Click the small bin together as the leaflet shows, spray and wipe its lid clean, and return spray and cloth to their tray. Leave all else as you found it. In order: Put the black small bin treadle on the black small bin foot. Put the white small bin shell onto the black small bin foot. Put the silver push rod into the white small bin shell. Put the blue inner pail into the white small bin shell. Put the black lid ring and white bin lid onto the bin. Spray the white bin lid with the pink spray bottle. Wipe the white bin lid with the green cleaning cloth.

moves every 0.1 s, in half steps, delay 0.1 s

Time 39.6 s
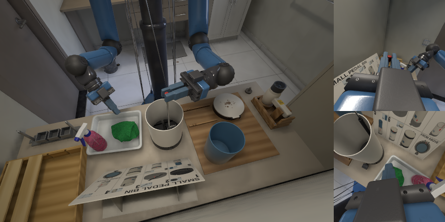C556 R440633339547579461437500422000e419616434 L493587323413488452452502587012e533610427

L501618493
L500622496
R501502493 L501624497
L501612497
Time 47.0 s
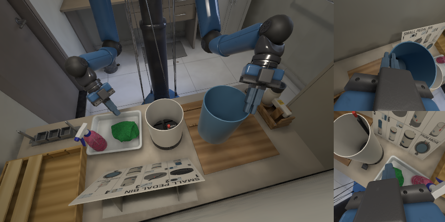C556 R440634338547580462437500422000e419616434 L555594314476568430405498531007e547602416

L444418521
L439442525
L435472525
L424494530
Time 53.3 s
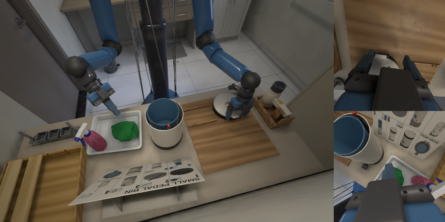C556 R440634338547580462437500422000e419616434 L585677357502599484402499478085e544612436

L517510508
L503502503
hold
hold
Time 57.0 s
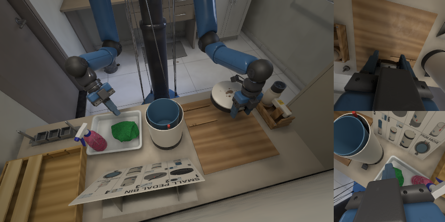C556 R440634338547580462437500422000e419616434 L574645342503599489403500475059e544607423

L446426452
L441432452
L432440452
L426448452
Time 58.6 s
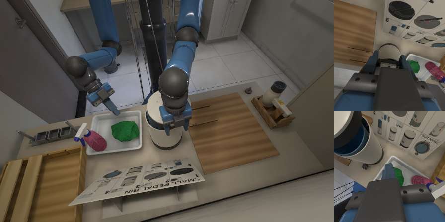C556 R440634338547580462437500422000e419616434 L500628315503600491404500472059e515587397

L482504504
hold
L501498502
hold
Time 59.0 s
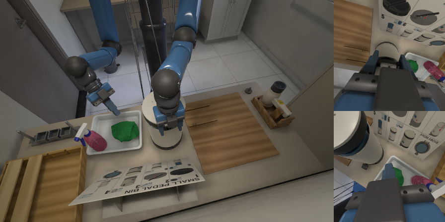C556 R440634338547580462437500422000e419616434 L497629316503600491404500473059e513587397

hold
hold
R521492508501500502500 L498502501
R546484519 L497508503498500501500
R568476529503500503500 L499516503
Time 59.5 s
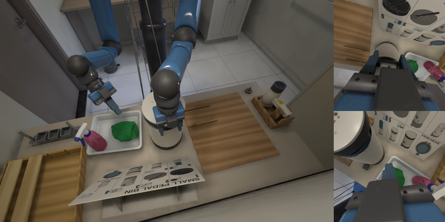C556 R444632339547580462437500422000e419616434 L496630316503600491404500473059e513587397

R586470536504500505500 L501522502
R594468539 L501524502
R594468539503500503500 L500526500
R592468538504498505500 L500524500
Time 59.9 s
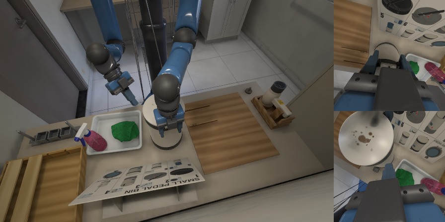C556 R463626347544582464437500422000e423617437 L497635316502599490404499472059e513589399

R591468536503498503500 L500520500
R581474534503500503500 L501512502
R568482529 L501502502
R548504520
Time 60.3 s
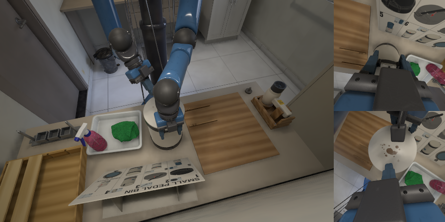C556 R481620354541585466437499422000e429616434 L497639316502599490404499472059e513590399

R527528512503498501500
R511538506
R503534501500500500500
R498520501
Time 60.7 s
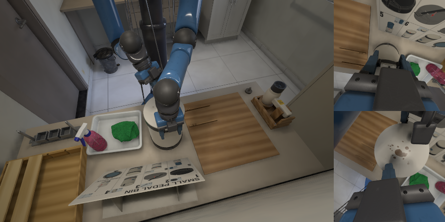C556 R487626357541585467438500422000e430616436 L497639316502599490404499472059e513590399

hold
R500500500
hold
R500500500
R500508500
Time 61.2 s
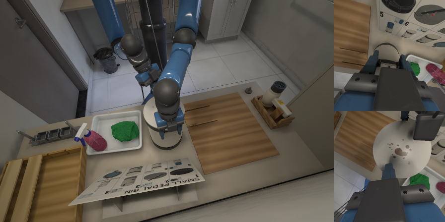C556 R487628357541585467437500422000e430617437 L497639316502599490404499472059e513590399

R500516500499500498500 L500500500
R500520500 L500506500
R500522500 L500512500
R500530500 L500518500500500500500
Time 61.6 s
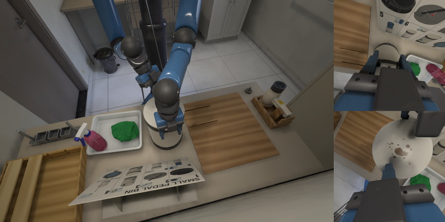C556 R487629357542584466437500422000e429617438 L496639316503599490404500472059e513589399

R500534500 L500524500
R501536497 L500524500
hold
R502528499 L500516500
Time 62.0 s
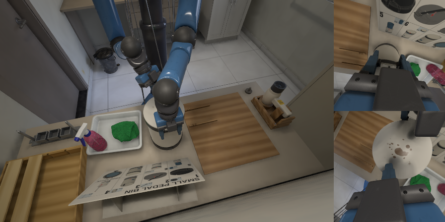C556 R487630357543583464437499422000e428617439 L496639316503599489404500473059e513589399

R502518499 L500510500
R502506499 L500504500
R499492498 L500500500
R494474496 L500496500
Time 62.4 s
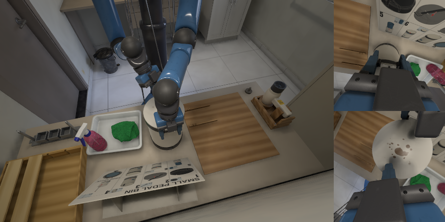C556 R487630357542584466437500422000e429617439 L496639316503599490404500473059e513590399

R481460493 L500494500
R455478483499500498500 L500490500
R431502474497500497500 L500488500
R414518469497500497500 L500486500
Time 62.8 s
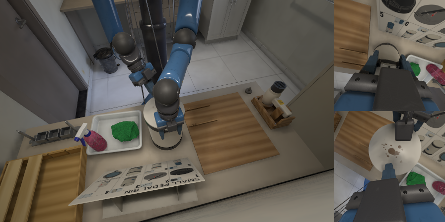C556 R480625353542584466437500422000e429617436 L497639316503599490404500472059e513590399

R405522464496500495500 L498488501
R402524463496502495500
R405522464497502497500
R410520466497500497500 L501494502
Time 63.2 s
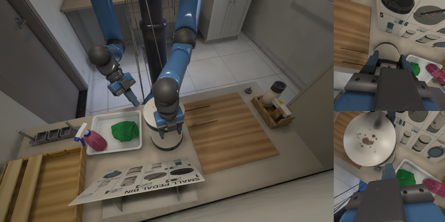C556 R459630345545582464437500422000e423617438 L496638316503599489404500473059e513590399

R420518468497500497500
R439514477
R459510488
R480504494
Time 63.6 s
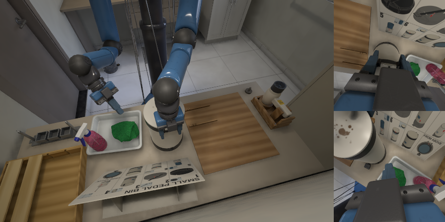C556 R443633339547580463437500422000e420617435 L497638316503599490404500473059e513590399

hold
R501498502499500498500
hold
hold
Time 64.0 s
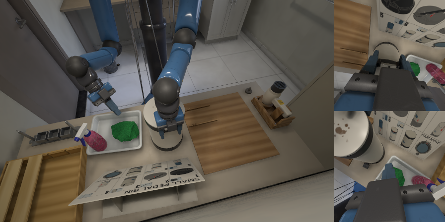C556 R441634338547580462437501422000e419616434 L497638316503599489404500473059e513590399

hold
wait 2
R500498504
hold
hold
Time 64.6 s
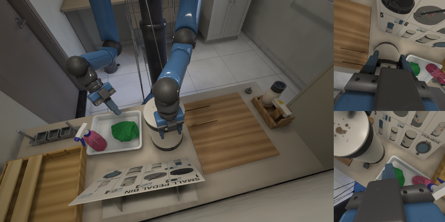C556 R441633338547580462437501422000e419616435 L497638316503599490404500473059e513590399

hold
L501498497
L503502492
L507504490
L505504491498500501521
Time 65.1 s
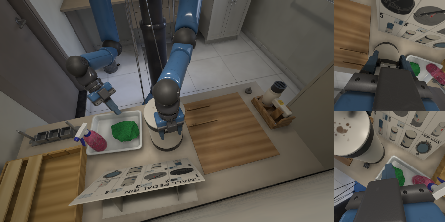C556 R441633338547580462437501422000e419616435 L497639315503599490404500473059e513588398

hold
hold
L501500502500500500500
L501502502
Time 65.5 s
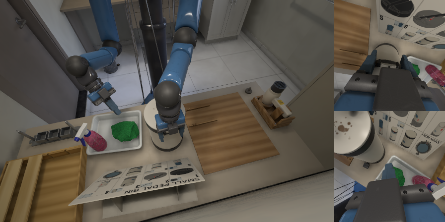C556 R441633339547580462437500422000e419616435 L497639313502599489404499472076e513588397

hold
hold
L501500502
hold
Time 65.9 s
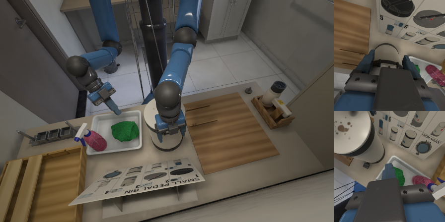C556 R441633339547580462437501422000e419616435 L498639314502599490404500472080e513588397

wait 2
R500490500506508495540 L500482500
R502478499514516487540 L500462500
R503468501523524479540 L502448499
R502462504530530473540 L505444502
